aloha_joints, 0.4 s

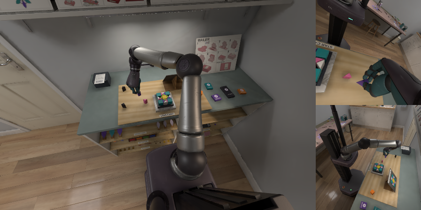R joints 11 54 50 63 -11 95 -122, 533 169 947, 8 -3 -100, -90 43 -9, 4, tips 15 36 124, 24 54 125, 6 55 125, -9 40 58, -21 41 52. Torso joints 612. Base. Head -12 54. Camera 14 140 1487, 57 -12 -81, -20 -98 0
[0.184, 0.934, 0.867, 1.108, -0.196, 1.657, -2.135, 0.04, 0.015, 0.036, 0.124, 0.024, 0.054, 0.125, 0.006, 0.055, 0.125, -0.009, 0.040, 0.058, -0.021, 0.041, 0.052, 0.612, 0.000, 0.000, 0.000, -0.204, 0.949]

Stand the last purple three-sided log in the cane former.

[0.425, 0.727, 0.931, 1.418, -0.346, 1.610, -2.514, 0.00, 0.017, 0.051, 0.118, 0.022, 0.047, 0.122, 0.006, 0.047, 0.121, -0.010, 0.041, 0.057, -0.021, 0.041, 0.051, 0.612, 0.000, 0.000, 0.000, -0.205, 0.949]
